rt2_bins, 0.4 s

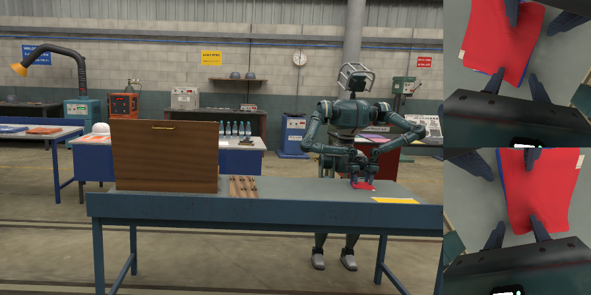R 331 -46 8, 8 13 -99, 100 0 8, 52. L 337 48 11, 9 -15 -98, -100 0 -10, 52. Base. Camera 2493 -960 663, -98 0 -20, 0 100 3

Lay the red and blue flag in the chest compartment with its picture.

0 128 129 125 128 128 128 134 128 128 126 128 128 128 134 128 128 128
